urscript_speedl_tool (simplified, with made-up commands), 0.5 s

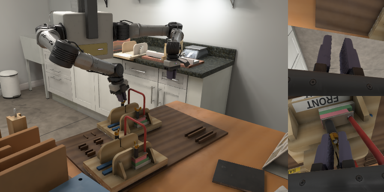R -106 533 1334, 22 97 10, 70 -23 68, 12. L 176 448 1497, 0 100 0, -75 0 -67, 18. Base. Camera 698, 1 36 93, 100 -3 0

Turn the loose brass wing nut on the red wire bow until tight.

right: speedl(in_tool([0.000, 0.001, 0.001, 0.00, 0.00, 2.01]), a=5)
right: rq_move(222)
left: speedl(in_tool([0.000, 0.000, 0.000, 0.00, 0.00, 0.00]), a=5)
left: rq_move(207)
set_base([0.000, 0.000, 0.000])
